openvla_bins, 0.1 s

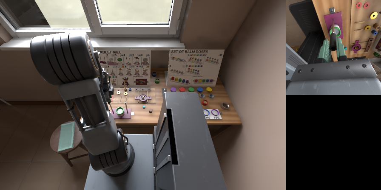R -212 21 736, 0 59 81, 0 -81 59, 17. Base. Head -89 54. Camera 1547, 0 -58 -81

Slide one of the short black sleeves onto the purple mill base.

128 134 136 128 129 127 37 128 128 128 128 128
